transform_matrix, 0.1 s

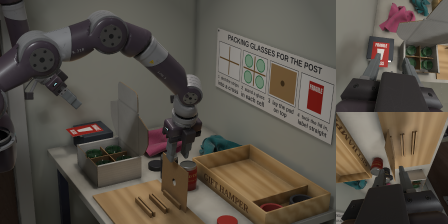R 572 -189 171, 4 31 -95, -100 3 -3, 36. L 437 274 206, 65 -6 -75, -9 -100 1, 57. Base. Camera -139 -1389 838, 46 81 -36, 87 -49 1
right matrix: -0.014 -0.999 0.040 0.572 -0.952 0.026 0.306 -0.189 -0.307 -0.033 -0.951 0.171; gripper: 0.036
left matrix: 0.751 -0.091 0.654 0.437 -0.064 -0.996 -0.064 0.274 0.657 0.006 -0.754 0.206; gripper: 0.057
base: 0.000 0.000 0.000

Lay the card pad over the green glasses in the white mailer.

right matrix: -0.012 -0.999 0.041 0.572 -0.952 0.024 0.305 -0.189 -0.306 -0.036 -0.951 0.169
left matrix: 0.752 -0.091 0.653 0.438 -0.065 -0.996 -0.064 0.274 0.656 0.006 -0.755 0.205
